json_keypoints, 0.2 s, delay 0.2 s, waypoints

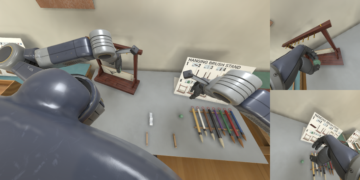R 443 -79 280, -1 0 -100, 100 0 -1, 28, tips 15 25 125, 24 68 126, 6 68 126, -10 40 66, -22 39 60. L 356 326 306, 0 0 -100, -80 -60 0, 18, tips 15 -29 124, 24 -61 125, 5 -63 125, -11 -43 56, -22 -42 51. Base. Head 34 57. Camera 91 39 674, 45 30 -84, 55 -83 0
{"right": {"points": [443.6, -78.9, 400.2, 418.8, -78.7, 280.4, 466.6, -78.6, 280.1], "thumb": [15.1, 25.4, 124.7], "index": [23.6, 68.3, 125.6], "middle": [5.9, 68.1, 125.6], "ring": [-10.1, 40.4, 65.7], "little": [-21.6, 38.7, 59.7]}, "left": {"points": [356.3, 326.1, 426.2, 341.2, 314.6, 306.2, 371.2, 337.2, 306.1], "thumb": [15.3, -29.2, 124.3], "index": [23.9, -60.5, 125.2], "middle": [5.4, -63.1, 125.3], "ring": [-10.5, -42.8, 56.1], "little": [-22.0, -41.8, 50.9]}, "base": [0.0, 0.0, 0.000], "head": [0.585, 1.001]}

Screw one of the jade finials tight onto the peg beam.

{"right": {"points": [443.4, -79.0, 400.2, 418.8, -78.4, 280.4, 466.5, -78.8, 280.1], "thumb": [15.2, 25.3, 124.7], "index": [23.6, 68.0, 125.8], "middle": [5.9, 68.2, 125.6], "ring": [-10.2, 40.4, 65.6], "little": [-21.3, 38.8, 59.8]}, "left": {"points": [359.0, 411.4, 466.2, 352.6, 402.7, 346.1, 365.9, 421.1, 346.2], "thumb": [16.2, -39.7, 121.5], "index": [23.5, -55.2, 124.3], "middle": [6.3, -58.1, 123.8], "ring": [-10.7, -43.0, 56.0], "little": [-21.5, -41.5, 51.1]}, "base": [0.0, 0.0, -0.001]}
